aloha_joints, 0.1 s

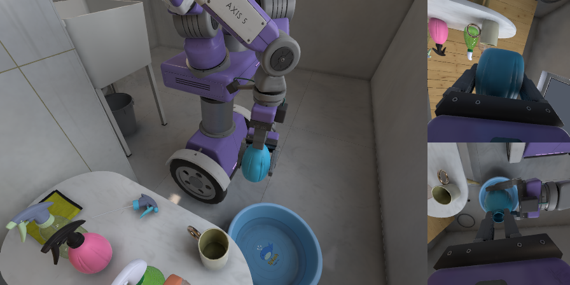R joints 80 35 59 130 -74 50 26, 310 -344 672, 0 0 -100, -11 99 0, 24. L joints -54 97 -14 91 -31 -69 6, 312 -356 578, 14 -96 -26, 99 15 0, 83. Torso joints 28. Camera 393 -740 1025, -36 64 -68, 88 47 -2
[-0.934, 1.689, -0.243, 1.584, -0.533, -1.196, 0.111, 0.88, 1.393, 0.604, 1.035, 2.265, -1.287, 0.864, 0.457, 0.26, 0.028]

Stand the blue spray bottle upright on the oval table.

[-0.935, 1.689, -0.243, 1.583, -0.533, -1.196, 0.111, 1.00, 1.393, 0.605, 1.035, 2.265, -1.286, 0.864, 0.456, 0.23, 0.028]
